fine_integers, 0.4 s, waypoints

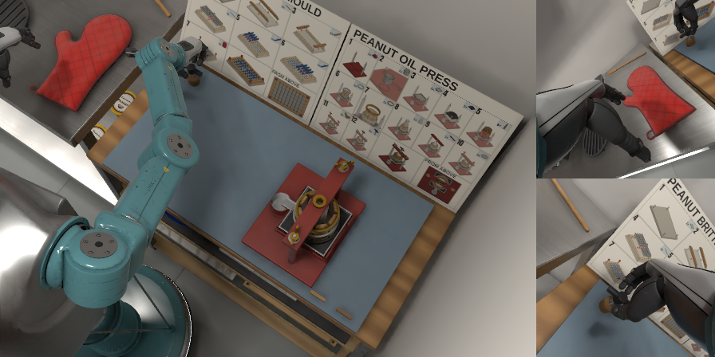R 628 -40 79, 2 0 -100, 99 -17 2, 32, tips 15 23 124, 24 70 125, 7 71 125. L 415 281 192, 0 0 -100, -100 0 0, 96, tips 15 12 123, 21 -106 124, 4 -106 125. Base. Camera -57 -578 1387, 34 16 -92, 42 -91 -1
62772,-4037,7946,23893,20182,308,3241,1527,2302,12436,2373,7026,12508,654,7059,12503,41515,28120,19171,-22213,22214,1,9600,1515,1197,12310,2122,-10565,12424,411,-10619,12530,0,0,0

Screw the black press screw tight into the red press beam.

62764,-4042,7951,23887,20187,306,1854,1536,3099,12440,2374,6348,12512,653,6206,12509,41509,28121,19173,-22214,22214,1,9600,1513,1192,12311,2123,-10560,12426,411,-10614,12531,-6,-10,0
